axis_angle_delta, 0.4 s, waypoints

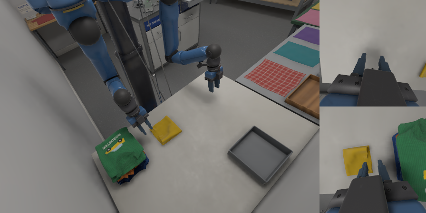R 338 -222 113, 37 9 -93, 2 -100 -9, 31. L 384 237 102, 19 -5 -98, 0 -100 5, 39. Base. Camera 760 -329 796, -56 28 -78, 61 77 -16

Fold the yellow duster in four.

left position: -1.5 -15.1 -0.4; rotation: -0.19 0.97 -0.12 6.0; gripper: 4.2
base: 0.0 0.0 0.0
